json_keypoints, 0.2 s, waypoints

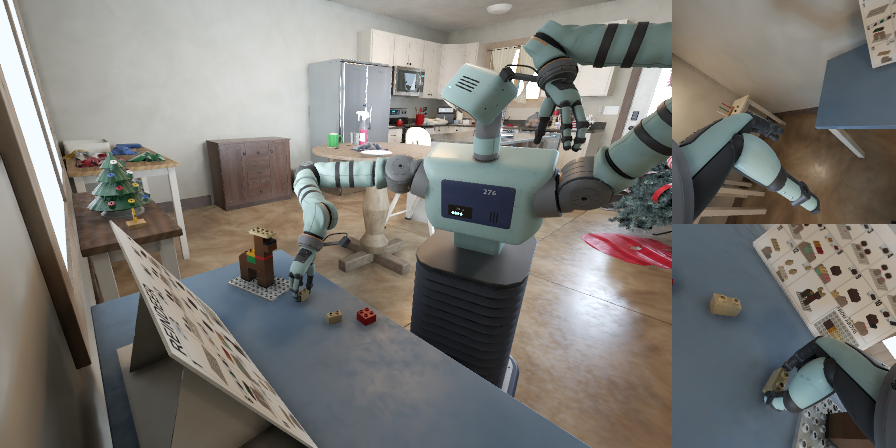R 555 -291 755, 0 0 -100, 100 3 0, 16, tips 13 19 105, 12 58 105, 6 37 57. L 330 151 1136, 0 0 -100, -82 -57 0, 81, tips 13 10 103, 18 -89 104, 3 -90 105. Base. Camera 1067 174 1194, -77 -54 -34, -58 81 0
{"right": {"points": [555.3, -290.8, 874.9, 536.8, -291.6, 755.0, 572.7, -290.6, 754.8], "thumb": [13.1, 18.9, 104.5], "index": [12.5, 58.2, 105.5], "middle": [5.6, 36.6, 56.6]}, "left": {"points": [329.9, 151.3, 1255.8, 288.3, 122.8, 1135.8, 371.2, 179.7, 1135.7], "thumb": [12.7, 10.3, 103.3], "index": [17.8, -89.0, 104.3], "middle": [3.4, -89.5, 105.2]}, "base": [0.0, 0.0, 0.000]}

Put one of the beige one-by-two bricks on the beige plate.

{"right": {"points": [554.8, -291.3, 897.0, 544.0, -291.9, 777.1, 564.7, -291.3, 777.0], "thumb": [13.8, 29.2, 102.6], "index": [13.8, 47.4, 103.2], "middle": [5.6, 36.6, 53.6]}, "left": {"points": [329.9, 151.6, 1255.7, 288.3, 122.9, 1135.8, 371.3, 179.8, 1135.7]}, "base": [0.0, 0.1, 0.000]}
